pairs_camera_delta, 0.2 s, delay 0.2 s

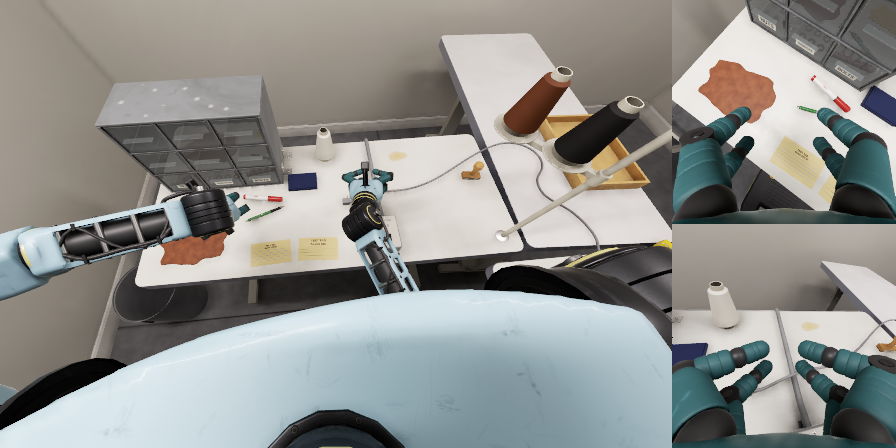R 92 -139 670, 16 -62 77, 98 2 -19, 24, tips 19 -20 109, 19 20 109, -19 21 131, -19 -21 131. L -287 -21 593, -35 -1 94, 76 -59 28, 68, tips 18 42 131, 19 -42 131, -19 -42 131, -19 42 131. Base. Head -12 65. Camera 715, 0 -43 -90

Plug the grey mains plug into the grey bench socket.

R: position x=-68 y=+48 z=+62 rotation rx=+0.0 ry=-0.2 rz=-0.3 grip=-1 thumb thumb_x=+0 thumb_y=+0 thumb_z=+0 index index_x=+0 index_y=+0 index_z=+0 middle middle_x=+0 middle_y=+0 middle_z=+0 ring ring_x=+0 ring_y=+0 ring_z=+1 | L: position x=+0 y=+0 z=+0 grip=-1 index index_x=+0 index_y=+0 index_z=+0 middle middle_x=+0 middle_y=+0 middle_z=+0 ring ring_x=+0 ring_y=+1 ring_z=+0 | base forward=+0 left=+0 turn_left=+0.0
